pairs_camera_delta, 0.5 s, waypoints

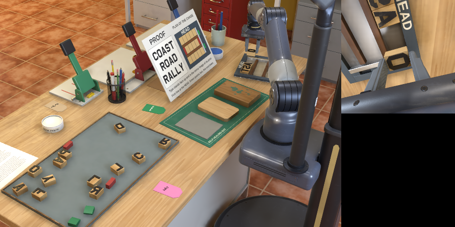R 404 -318 2414, 0 82 57, -94 -19 29, 41. Base. Camera 1189, 0 -82 -57

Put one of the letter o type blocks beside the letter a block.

position x=-10 y=+23 z=-20 rotation rx=+0.2 ry=+0.0 rz=-0.3 grip=-6 | base forward=+0 left=+0 turn_left=+0.0
